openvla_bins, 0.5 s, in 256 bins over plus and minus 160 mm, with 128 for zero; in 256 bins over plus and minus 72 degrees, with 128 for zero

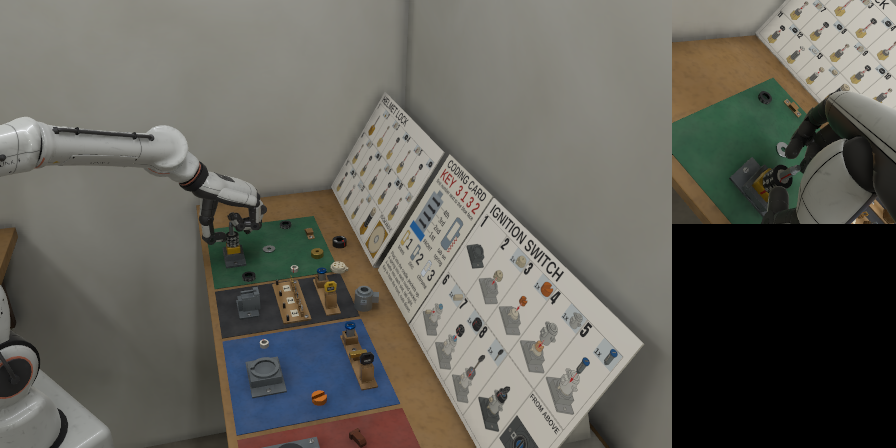R -227 32 1480, 4 87 50, 85 -29 44, 24, tips 24 35 154, 24 98 156, 9 62 105, -14 57 94, -30 55 85. Base. Camera 800, -1 -87 -49

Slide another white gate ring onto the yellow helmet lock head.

126 125 125 128 128 128 46 128 128 128 128 128 128 128 128 128 128 128 128 128 128 128 128 128 128
